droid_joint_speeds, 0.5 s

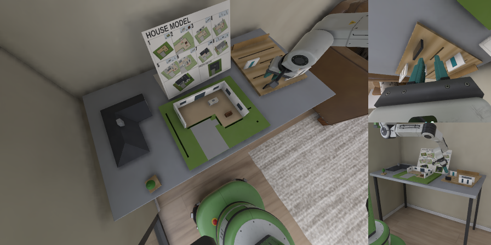R joints 94 94 -118 100 -119 51 -105, 668 -404 878, 26 -35 -90, 80 60 0, 26. Torso joints 454. Base. Head -29 69. Camera 492 168 1349, 32 -17 -93, -48 -88 0

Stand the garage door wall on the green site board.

[-0.22, -0.15, 0.10, -0.74, 0.23, 0.21, 0.11, 0.72, 0.003, 0.000, 0.000, 0.000, 0.00, 0.00]
